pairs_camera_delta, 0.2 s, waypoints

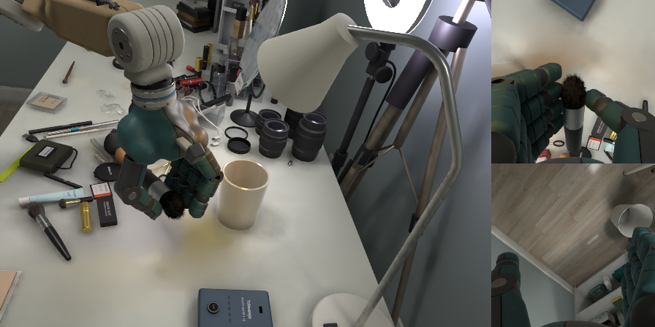R -480 349 -6, -18 78 60, 64 -37 68, 156, tips 0 -96 181, 43 93 184, 14 93 184, -14 93 184, -43 93 184. L -127 57 670, 0 81 58, -79 35 -50, 29, tips 0 29 179, 43 -26 183, 14 -26 183, -14 -26 183, -43 -26 183. Camera 581, 18 -78 -60

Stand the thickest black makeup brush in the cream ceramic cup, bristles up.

R: rotation rx=+0.0 ry=+0.1 rz=-0.1 | L: position x=+36 y=-34 z=-11 rotation rx=-0.6 ry=+1.2 rz=-12.6 grip=-15 thumb thumb_x=+0 thumb_y=-7 thumb_z=-2 index index_x=+0 index_y=+3 index_z=-1 middle middle_x=+0 middle_y=+3 middle_z=-1 ring ring_x=+0 ring_y=+3 ring_z=-1 little little_x=+0 little_y=+3 little_z=-1
